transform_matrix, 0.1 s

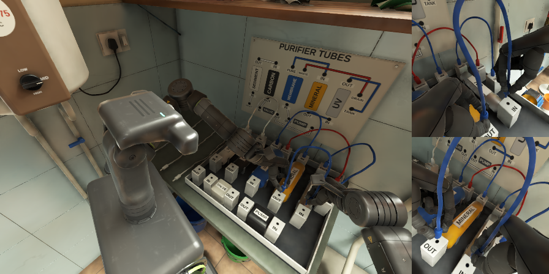R 478 -180 1043, -8 25 -96, 91 42 3, 3, tips 15 37 124, 23 51 126, 8 59 126, -10 42 56, -22 42 51. L 448 -96 1038, -5 -54 -84, -99 15 -4, 3, tips 15 -34 124, 16 -58 125, 7 -45 63, -10 -43 55, -22 -42 50. Base. Camera 28 -249 1569, 43 63 -65, 82 -57 0
right matrix: -0.412 0.907 -0.081 0.478 0.873 0.419 0.251 -0.180 0.261 0.032 -0.965 1.043; gripper: 0.003; thumb: 0.015 0.037 0.124; index: 0.023 0.051 0.126; middle: 0.008 0.059 0.126; ring: -0.010 0.042 0.056; little: -0.022 0.042 0.051
left matrix: -0.146 -0.988 -0.047 0.448 -0.828 0.148 -0.541 -0.096 0.541 -0.040 -0.840 1.038; gripper: 0.003; thumb: 0.015 -0.034 0.124; index: 0.016 -0.058 0.125; middle: 0.007 -0.045 0.063; ring: -0.010 -0.043 0.055; little: -0.022 -0.042 0.050
base: 0.000 0.000 0.000

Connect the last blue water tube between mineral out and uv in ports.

right matrix: -0.412 0.907 -0.081 0.478 0.873 0.419 0.250 -0.178 0.261 0.032 -0.965 1.044; gripper: 0.000; thumb: 0.017 0.052 0.119; index: 0.022 0.044 0.122; middle: 0.006 0.050 0.122; ring: -0.011 0.043 0.055; little: -0.022 0.041 0.051
left matrix: -0.146 -0.988 -0.047 0.448 -0.828 0.148 -0.540 -0.095 0.541 -0.039 -0.840 1.038; gripper: 0.000; thumb: 0.016 -0.046 0.120; index: 0.017 -0.047 0.121; middle: 0.007 -0.045 0.062; ring: -0.010 -0.044 0.055; little: -0.022 -0.043 0.050
